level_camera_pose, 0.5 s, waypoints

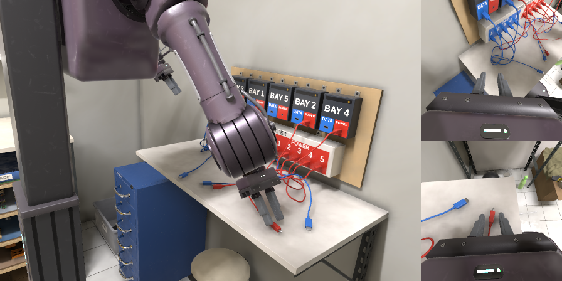R 180 426 683, 40 77 -49, -78 0 -63, 31. L -128 214 1267, 61 79 -9, -14 0 -99, 26. Base. Camera 453, 2 31 95, 100 -5 0
R545606421540577451422500437031 L468553567561579491486500401026 B500500500

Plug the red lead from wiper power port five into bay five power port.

R546610420541576449422500437000
